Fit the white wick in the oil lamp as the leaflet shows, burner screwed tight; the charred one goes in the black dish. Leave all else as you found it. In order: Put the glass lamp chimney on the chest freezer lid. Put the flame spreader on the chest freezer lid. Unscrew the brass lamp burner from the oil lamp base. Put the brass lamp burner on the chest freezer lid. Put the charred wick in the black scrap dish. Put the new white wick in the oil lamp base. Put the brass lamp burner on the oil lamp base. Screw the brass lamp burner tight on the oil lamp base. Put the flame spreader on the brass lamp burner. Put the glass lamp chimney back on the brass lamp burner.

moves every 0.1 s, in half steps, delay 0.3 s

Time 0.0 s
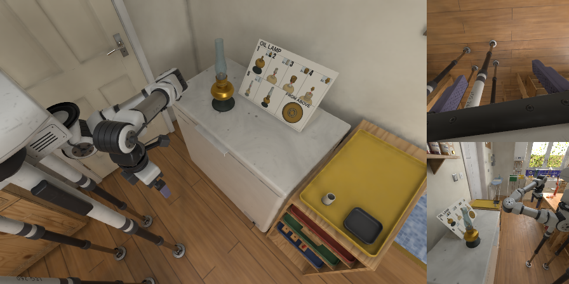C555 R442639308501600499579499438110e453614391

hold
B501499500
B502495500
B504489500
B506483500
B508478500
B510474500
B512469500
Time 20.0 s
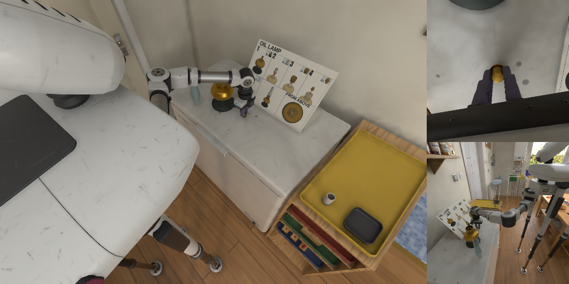C555 R523701426501600500569499572019e435626410

hold
hold
hold
R500500500500500500523
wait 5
R500498500500502500500
R500484500500506500500
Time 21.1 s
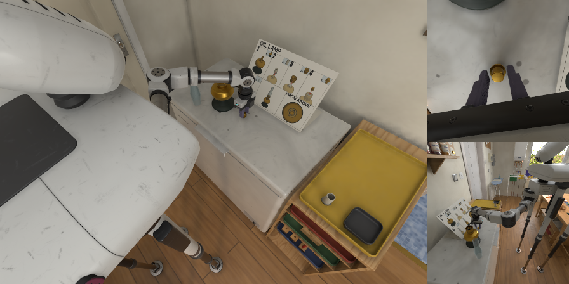C555 R523701426501600500569499572038e435625410

R500466500500510500500
R499436502500512500500
R498412503500512500536
R493396507500512500500
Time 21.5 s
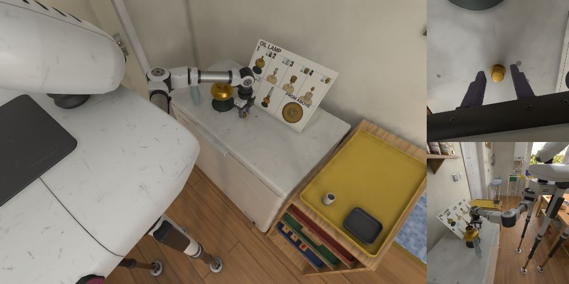C555 R523700426501600500571499571042e435625410

R488394511499512502500
R479396522499512502500
R472402532500512500500
R460412543498512499500
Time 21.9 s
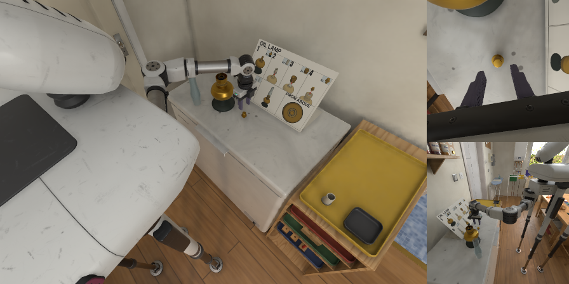C555 R522684427501600500577499564042e433616409

R449424555498512499500
R438446565500512500500
R431466572500512500500
R430484574500512500500
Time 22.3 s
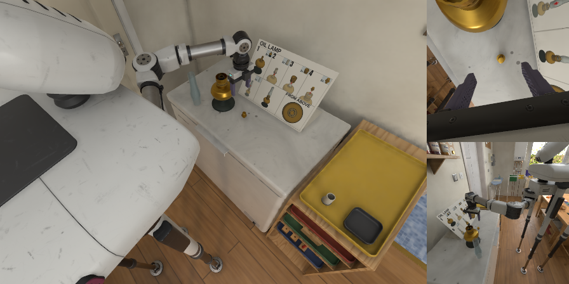C555 R518666432501600501581499558077e430607407

R435498570500512500500
R453514550502512501500
R472520532502512501500
R488514514
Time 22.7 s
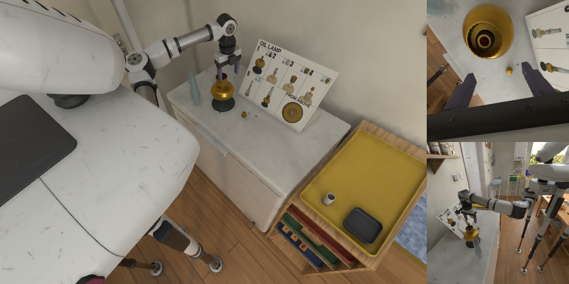C555 R503655448501600500587499550078e424605405

hold
hold
R501502498
R501518498
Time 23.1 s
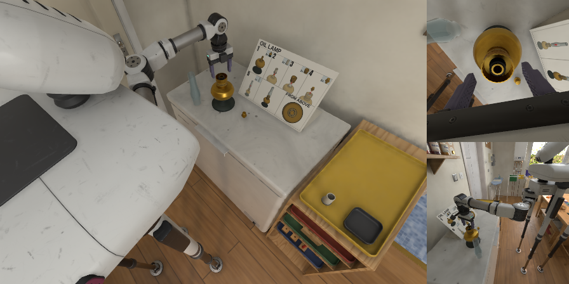C555 R496658456501600500590499543078e422608404

R500536500
R500546500
R500544500
R500528500
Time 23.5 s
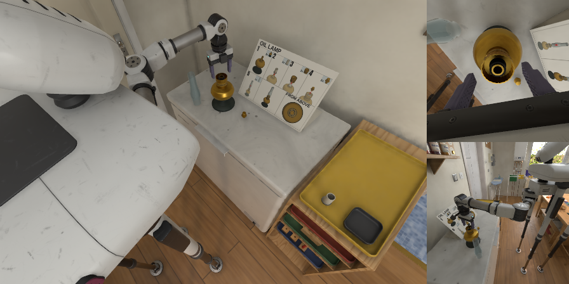C555 R496659456501600500590499543078e422608404

hold
hold
R500500500499500502469
hold
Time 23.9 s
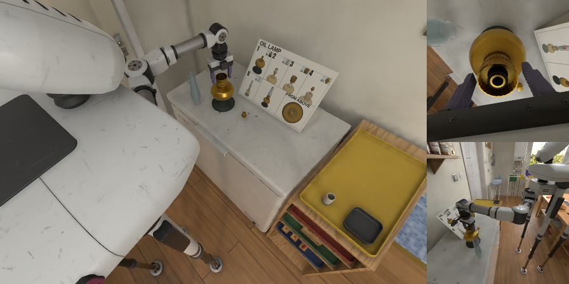C555 R497667456501600500590499543078e421612405

hold
hold
hold
hold
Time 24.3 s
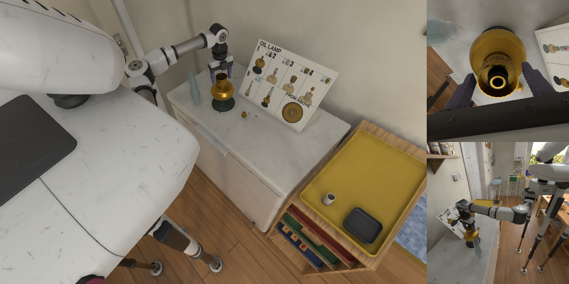C555 R496668456500600500590500543078e422612405

hold
hold
R500500500500456500500
R500500500501410498500
R500500500501388498500
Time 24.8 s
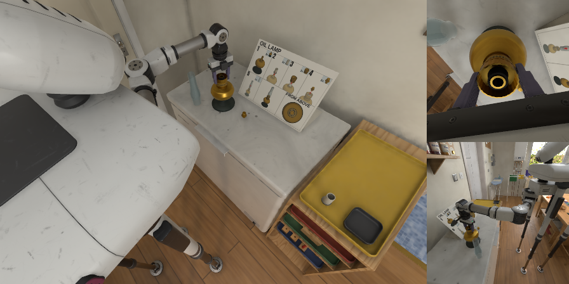C555 R496668456500600500590500543059e421612405

R502500501500386500500
R502500501500388500500
R502498501503388499500
R502498501502388501500
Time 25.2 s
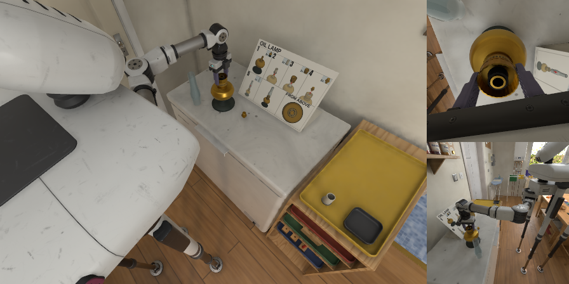C555 R496668456500600500558500581059e421611405

R501498503502388501500
R501498503502388501500
R501498503502388501500
R501498503502388501500
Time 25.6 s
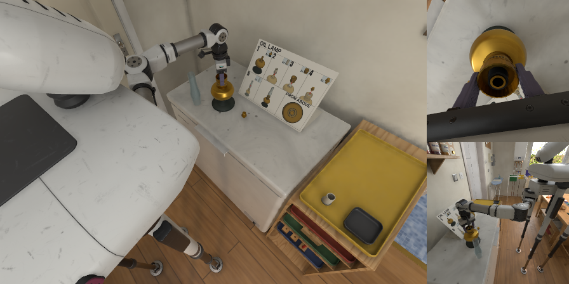C555 R496668456500600499482501598059e422608404

R501498503502386501500
R501498503502386501500
R499498504502388501500
R499498504502388501500e507484497
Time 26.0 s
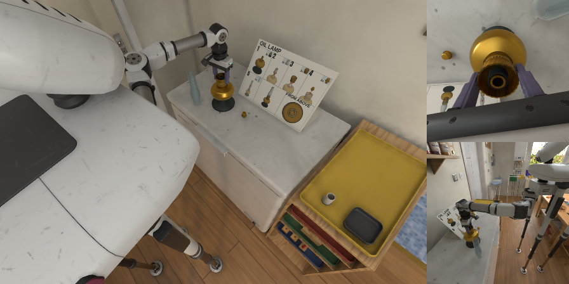C555 R496668456501600499417501555059e422604404

R499498504502388501500
R499496504502388501500
R499496504502388501500e507484497
R499496504502388501500e502502501
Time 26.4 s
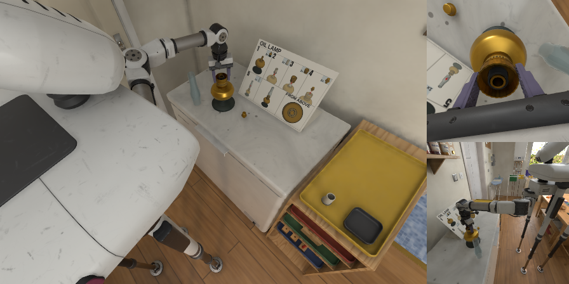C555 R497668455501600499402501478059e423601403

R499496504500388500500
R499496504500388500500
R498496503500394500515
R498496503500432500512
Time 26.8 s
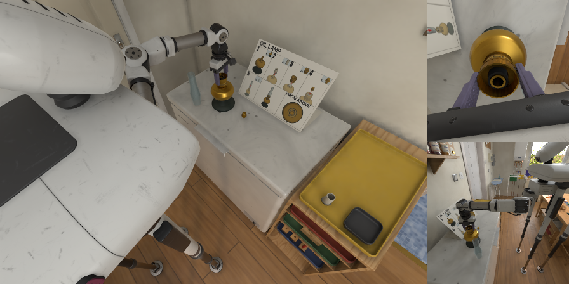C555 R497668456501600500448500415059e424599402

R498496503500472500500
hold
hold
hold
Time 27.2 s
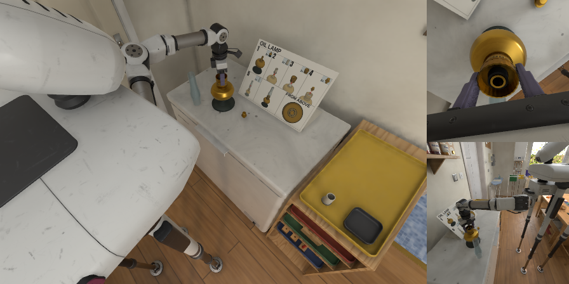C555 R497668456500600500514500401059e425595401

R501502498500508500500
R501502498500544500500
R500500500500582500500
R500500500500602500500
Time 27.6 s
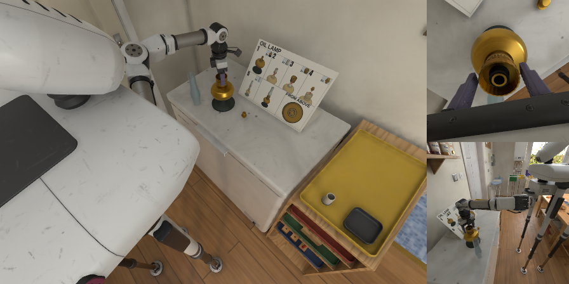C555 R496667456500600500516500401071e425595401

R500500500499606502500
R500500500500606500500
R500502500500606500500
R498502499502606501500
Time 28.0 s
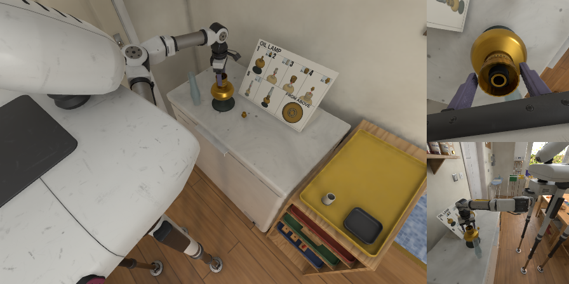C555 R496667456501600500469500405071e424598402

R500502500500606500500
R500500500500606500500
R500500500500606500500
R500500500500606500500
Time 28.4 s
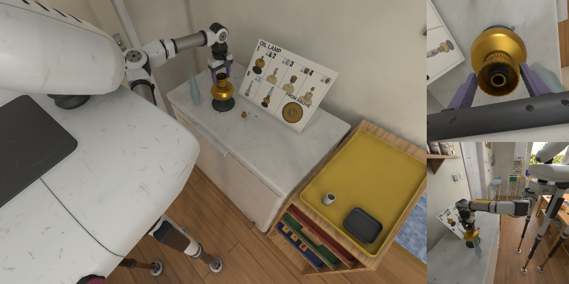C555 R496667456500600500412500453071e423602403

R500500500500606500500
R500502500500606500500
R500500500500606500500
R500500500500606500500
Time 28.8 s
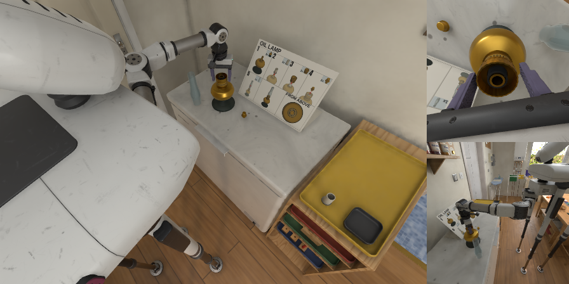C555 R496667456501600500404501527071e422606404

R501500498500606500500
R501502498500606500500
R500500500500608500500
R500500500500608500500
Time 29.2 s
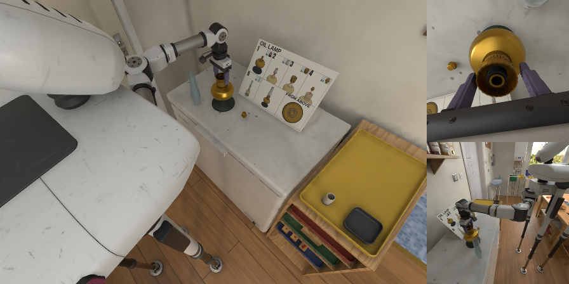C555 R496667456501600500441500581071e422609404

R500500500500606500500
R500500500500606500500
R500500500500598500500
R500500500500564500500
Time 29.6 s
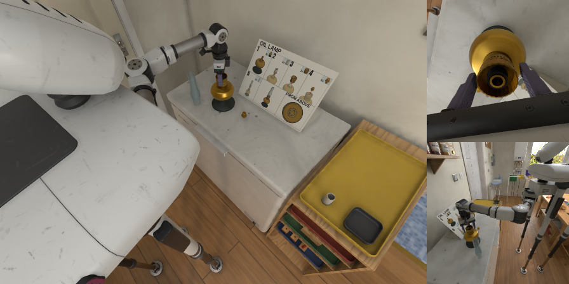C555 R496667456501600500523500597071e421611405

hold
hold
hold
R500500500500500500476
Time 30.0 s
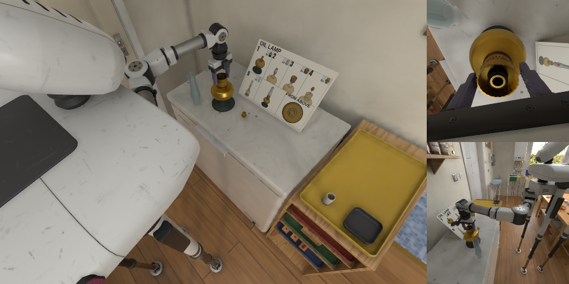C555 R496667456501600500577500564071e421613405

hold
hold
hold
hold
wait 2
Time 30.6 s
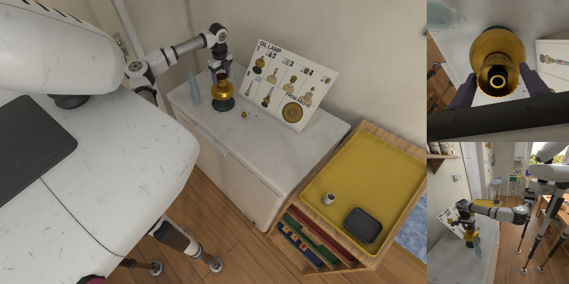C555 R496667456501600500578500562064e421613405

hold
R500500500500478500500
R500500500500436500500
R500500500500406500500
R500500500500396500500
